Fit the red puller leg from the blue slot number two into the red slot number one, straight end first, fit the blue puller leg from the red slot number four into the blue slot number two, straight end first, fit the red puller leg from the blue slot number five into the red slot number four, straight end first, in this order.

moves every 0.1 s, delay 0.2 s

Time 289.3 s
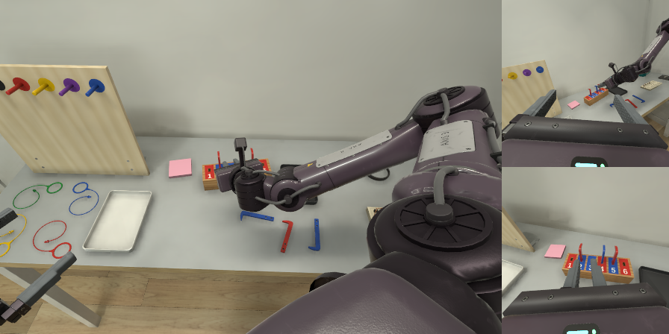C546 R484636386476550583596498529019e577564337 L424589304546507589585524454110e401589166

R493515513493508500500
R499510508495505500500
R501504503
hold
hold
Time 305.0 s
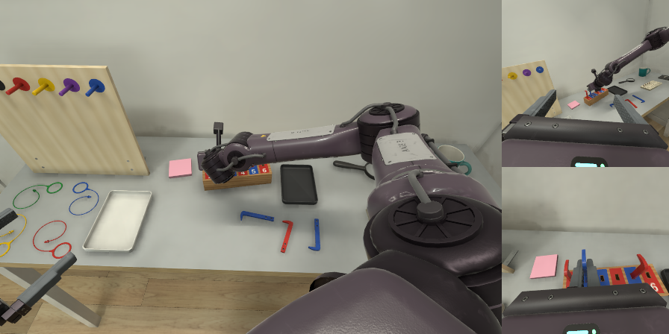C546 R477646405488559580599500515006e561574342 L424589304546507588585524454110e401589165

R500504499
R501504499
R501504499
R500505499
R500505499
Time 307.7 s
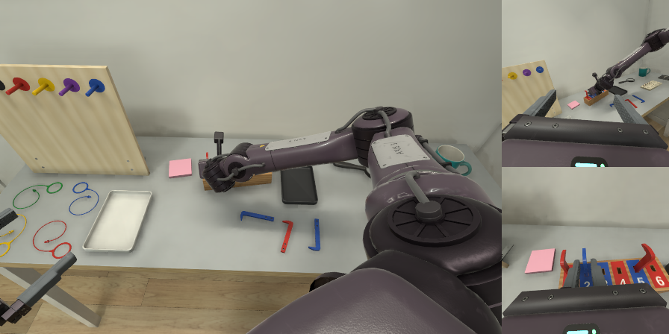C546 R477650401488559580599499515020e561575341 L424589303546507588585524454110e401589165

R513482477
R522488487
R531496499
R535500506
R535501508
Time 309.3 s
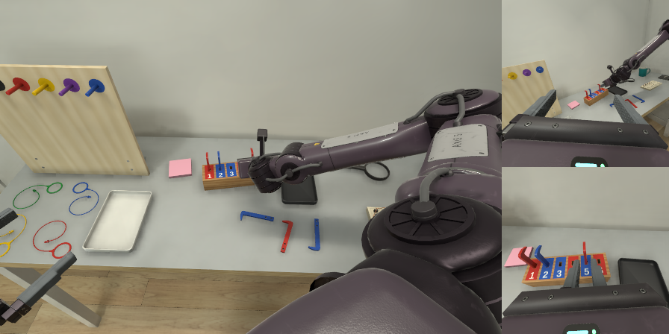C546 R504645398488559580599499515020e583562334 L424589304546507588585524454110e400589166

R497511515
R498513517
R498512516
R499508511
R499505506
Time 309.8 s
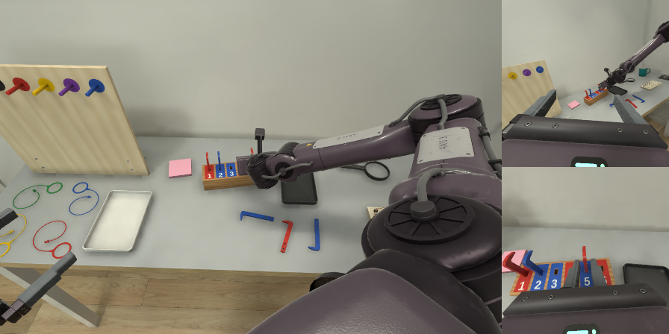C546 R503651407488559580599499515020e578566336 L424589304546507589585524454110e400589165

hold
hold
R500499499500500500480
hold
hold
hold
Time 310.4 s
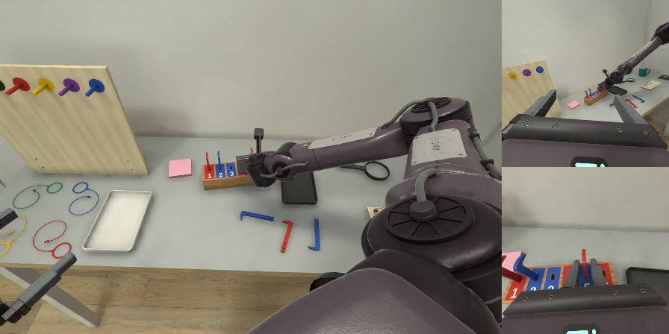C546 R502653409488559580599499515020e577567336 L424589304546507589585524454110e400589166

hold
hold
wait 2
R501496499
R501493499
R500489499
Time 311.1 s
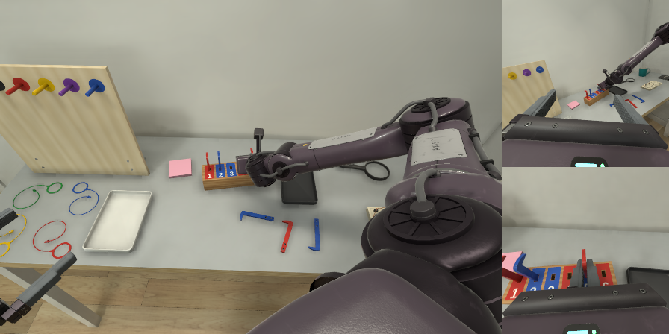C546 R503653409488559580599499515006e577567336 L424589304546507588585524454110e400589165

R500485499
R500483499
R500482499
R500482499
R500482499
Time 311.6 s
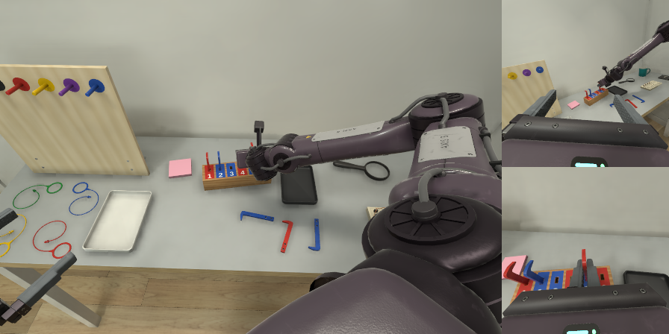C546 R502645409488559580599499515006e580564335 L424589304546507588585524454110e400589165

R498484498
R496487498
R492492498
R487499497
R484503496
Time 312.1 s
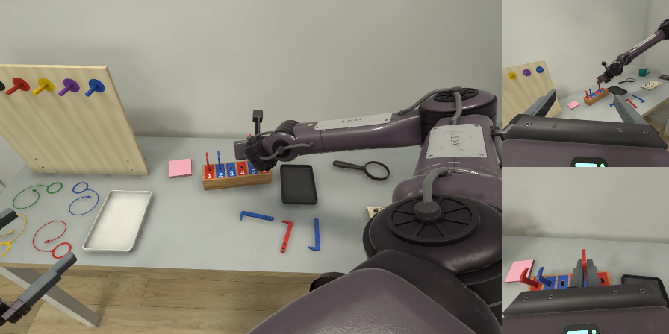C546 R500638408488559580599499515006e580563335 L424589304546507588585524454110e400589166

R485504497
R490504497
R495503497
R498502498
R500500499
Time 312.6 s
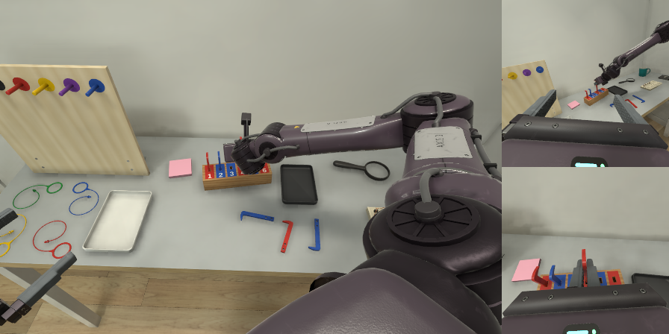C546 R494641407488559580599499515006e576566337 L424589304546507588585524454110e401589165

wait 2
R501500499
R501502499
R501504499
R500504499
R500505499
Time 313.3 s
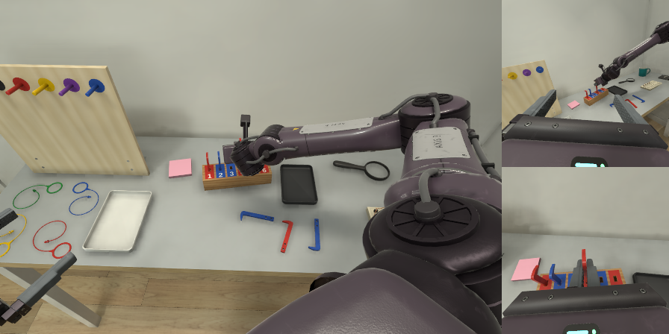C546 R494642407488559580599499515006e575567338 L424589304546507588585524454110e401589165

R500505499
R500504498
R500504498
R501504499
R501504499
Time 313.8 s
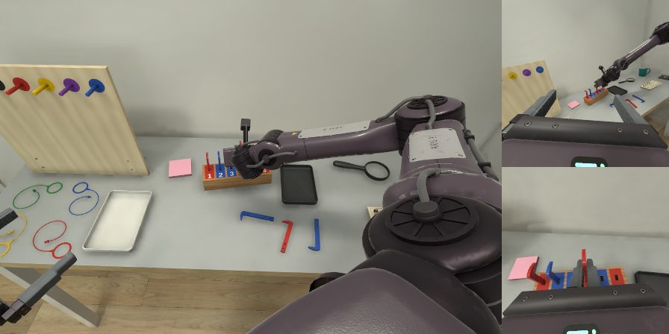C546 R494645407488559580599499515006e574568338 L424589304546507588585524454110e401589165

R501505499
R500505499
R500505499
R500504498
R500504498
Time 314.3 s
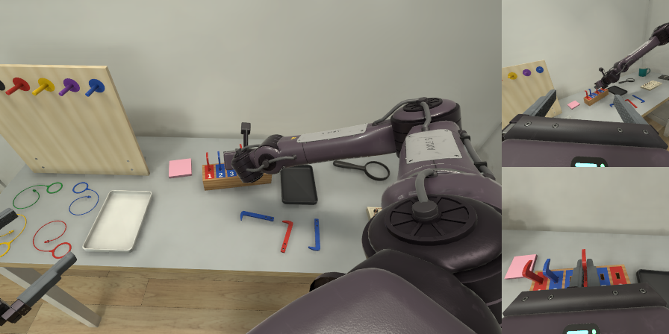C546 R494648408488559580599499515006e573569338 L424589304546507588585524454110e401589165

R500504499e495499503
R501504499e495501502
R501504499e497502501
R501505499
R500504499
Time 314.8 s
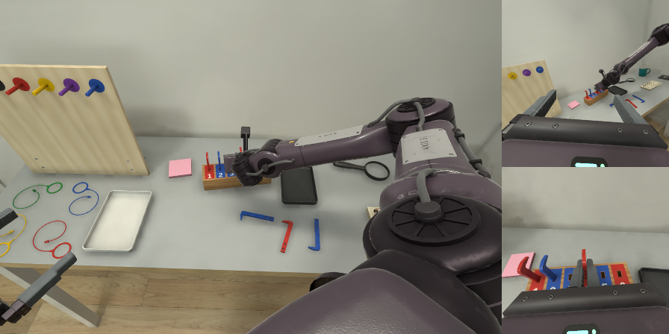C546 R494651407488559580599499515006e572569339 L424589304546507588585524454110e401589165

R500503499
hold
hold
hold
R501500499500500500514
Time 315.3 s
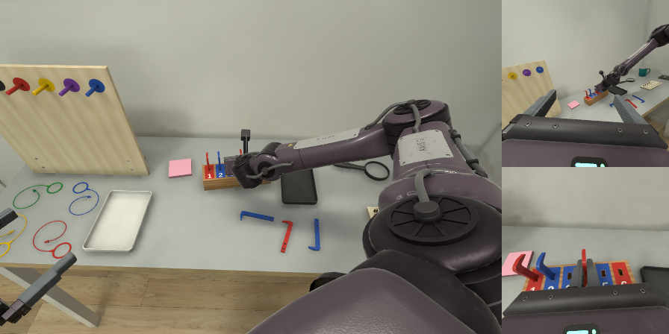C546 R494653408488559580599499515006e571570339 L424589304546507588585524454110e401589166

hold
hold
hold
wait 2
R500497497
R501495493
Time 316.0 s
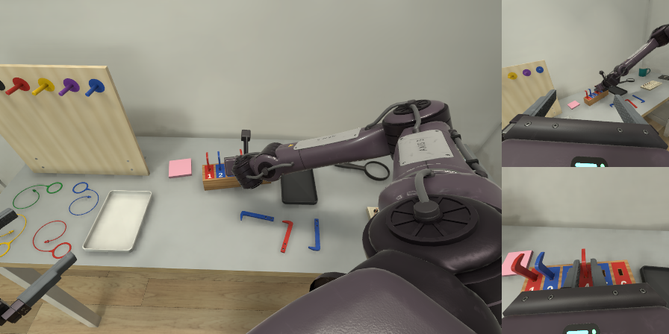C546 R494653407488559580599499515020e571570339 L424589304546507588585524454110e401589165

R502490487
R503484479
R504478472
R505473467
R505469466500500500510
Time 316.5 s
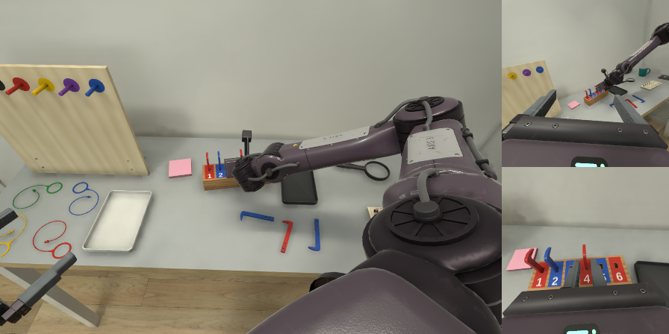C546 R495647399488559580599500515020e577567337 L424589304546507588585524454110e401589165

R505465467
R504466471500501500525
R504470477
R503478484500500500534
R502486490
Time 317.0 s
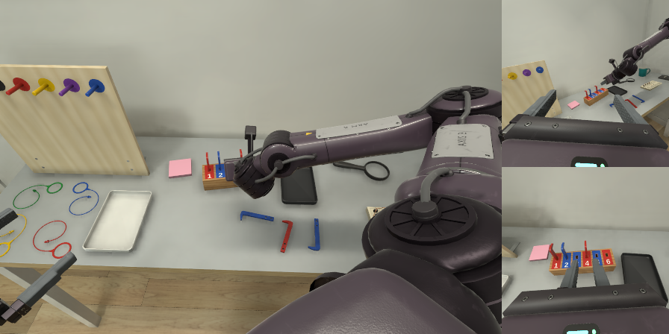C546 R497629382488559580599500515041e583561334 L424589304546507588585524454110e400589166

R502492494
R501496497
hold
hold
hold
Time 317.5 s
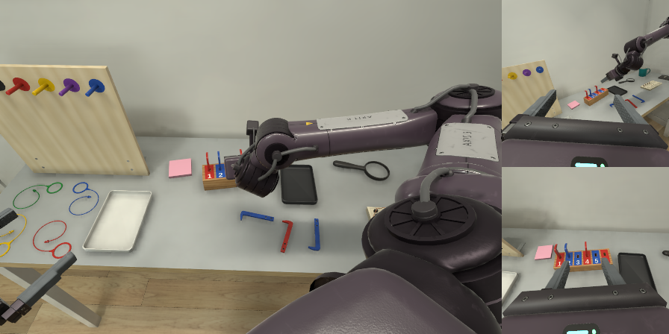C546 R498625380488559580599500515060e583561334 L424589304546507588585524454110e400589166

hold
hold
hold
hold
hold
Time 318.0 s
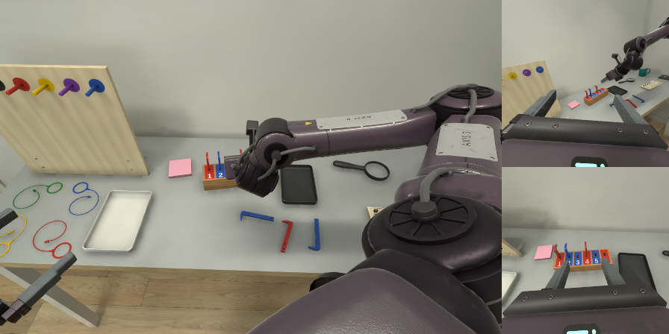C546 R498625380488559580599500515060e583561334 L424589304546507588585524454110e400589166

hold
hold
hold
hold
hold
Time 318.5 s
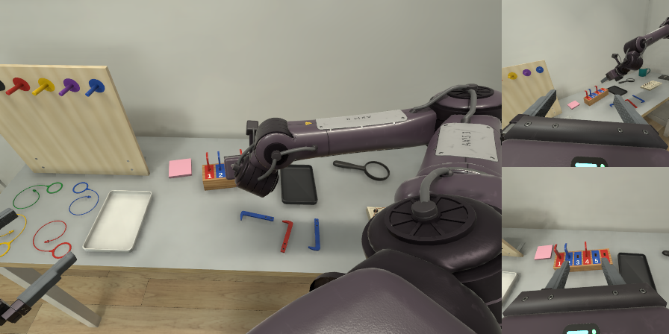C546 R498625380488559580599500515060e583561334 L424589304546507588585524454110e400589166

done
